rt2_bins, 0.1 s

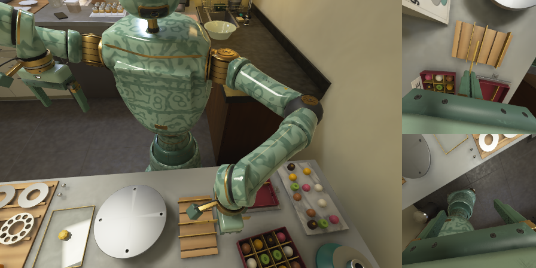R 343 -200 284, 0 1 -100, 0 -100 -1, 110. L 533 295 119, 1 -2 -100, -97 -26 0, 2. Base. Camera 707 243 659, -66 -7 -75, -16 99 4

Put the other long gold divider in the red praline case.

0 128 128 128 128 128 128 0 114 140 128 127 127 128 255 128 128 128
